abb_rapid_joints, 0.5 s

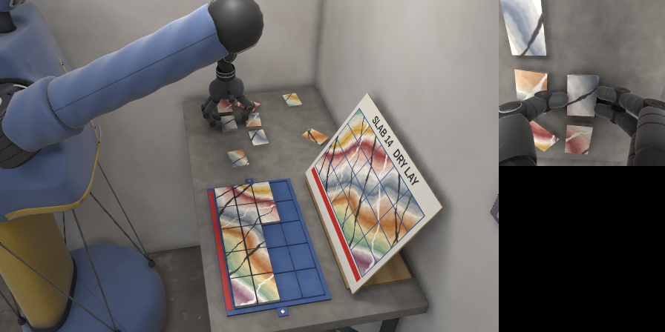R joints 115 3 -112 112 -62 16 13, 582 167 850, 0 0 -100, -100 -10 0, 41, tips 0 -33 159, 15 31 160, -15 31 160. Torso joints 556. Base. Camera 539 -1137 1810, 6 74 -66, 100 -10 -1
MoveAbsJ [115.2,2.7,-111.7,112.1,-61.9,15.8,13.0], vmax, fine, tool0;
g_MoveTo 41.3;
Set_thumb [0.0,-32.7,159.1];
Set_index [15.2,31.0,160.1];
Set_middle [-15.2,31.1,159.9];
Set_torso [555.7];
Set_base [0.0,0.0,0.0];

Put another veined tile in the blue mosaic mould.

MoveAbsJ [117.9,7.4,-110.4,114.7,-63.4,18.3,11.1], vmax, fine, tool0;
g_MoveTo 26.6;
Set_thumb [0.0,-24.4,156.1];
Set_index [15.2,25.2,158.1];
Set_middle [-15.2,25.4,157.9];
